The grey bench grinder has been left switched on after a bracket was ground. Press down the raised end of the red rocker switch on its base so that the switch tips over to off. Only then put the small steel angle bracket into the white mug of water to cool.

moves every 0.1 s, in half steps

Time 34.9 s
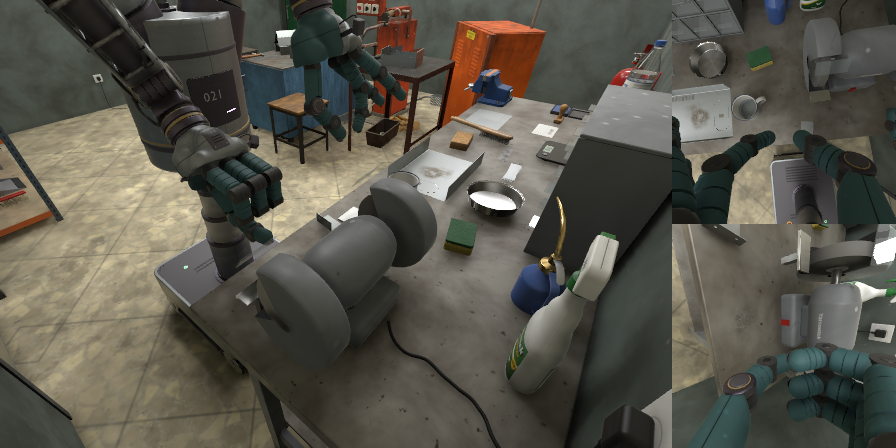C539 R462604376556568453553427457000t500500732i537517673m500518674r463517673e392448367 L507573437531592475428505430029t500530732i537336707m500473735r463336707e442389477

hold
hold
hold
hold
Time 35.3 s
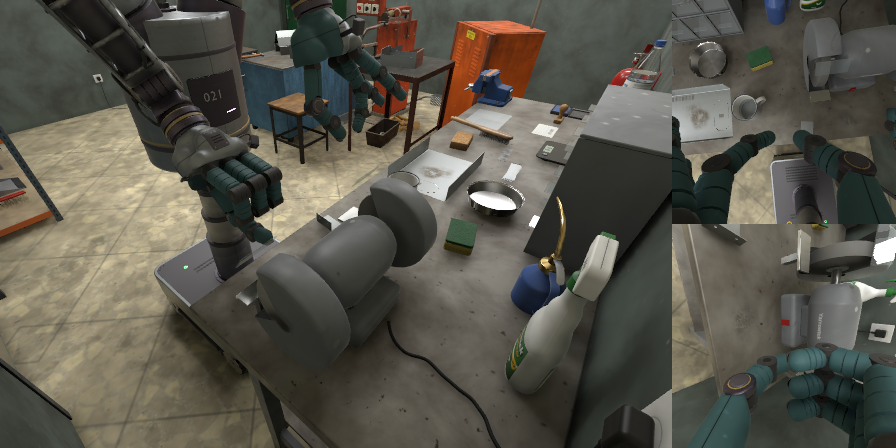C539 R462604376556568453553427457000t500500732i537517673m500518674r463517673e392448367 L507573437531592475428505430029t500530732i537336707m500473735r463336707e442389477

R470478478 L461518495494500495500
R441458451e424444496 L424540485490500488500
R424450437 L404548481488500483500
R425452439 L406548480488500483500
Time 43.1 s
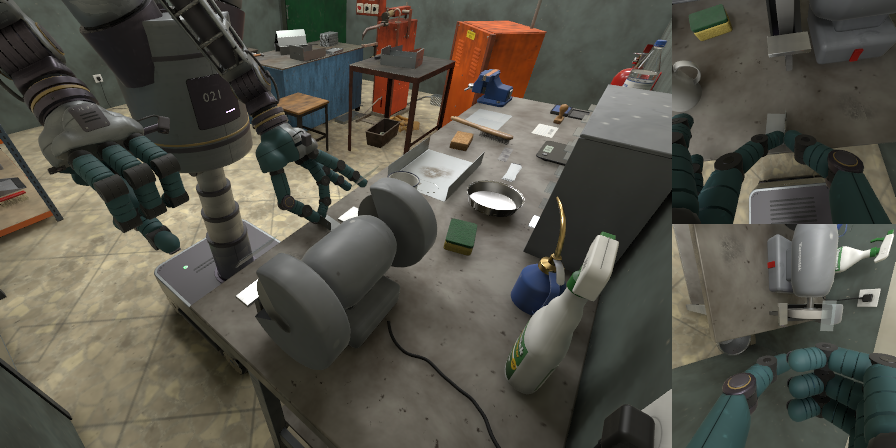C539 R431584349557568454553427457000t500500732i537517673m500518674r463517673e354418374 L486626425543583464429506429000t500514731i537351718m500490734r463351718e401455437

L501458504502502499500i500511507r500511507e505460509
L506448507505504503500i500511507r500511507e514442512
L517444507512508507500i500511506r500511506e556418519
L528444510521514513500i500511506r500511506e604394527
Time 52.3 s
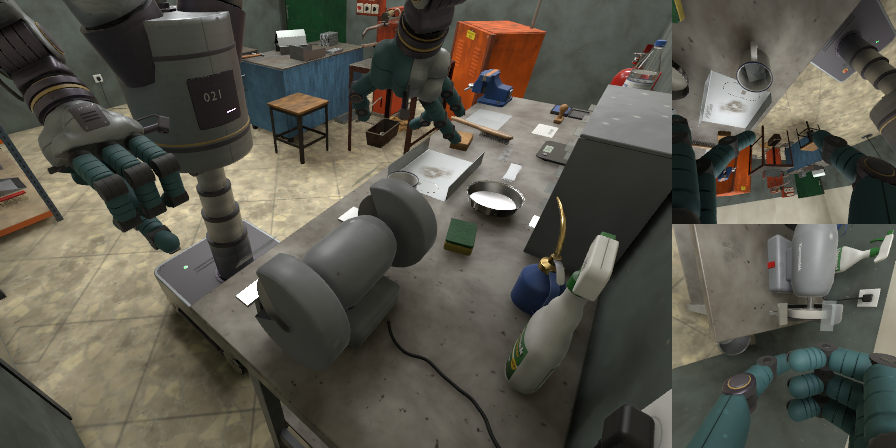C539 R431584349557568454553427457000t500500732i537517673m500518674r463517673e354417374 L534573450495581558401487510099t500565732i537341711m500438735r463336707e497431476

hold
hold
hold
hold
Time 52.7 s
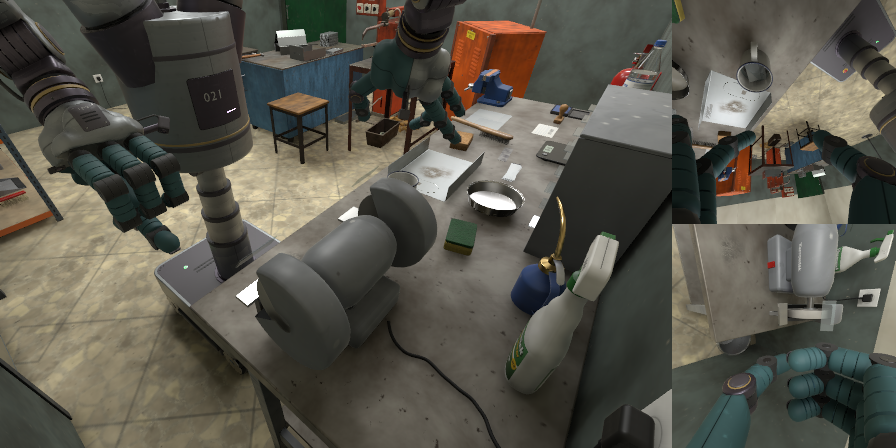C539 R431584349557568454553427457000t500500732i537517673m500518674r463517673e354417374 L534573449495581558401487510099t500565732i537341711m500438735r463336707e497431476

hold
hold
hold
hold
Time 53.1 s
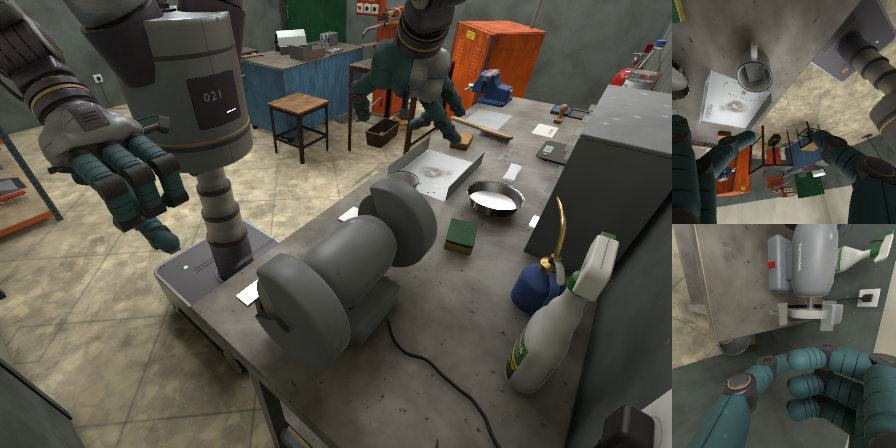C539 R431584349557568454553427457000t500500732i537517673m500518674r463517673e354417374 L534573449495581558401487510099t500565732i537341711m500438735r463336707e497431476

done
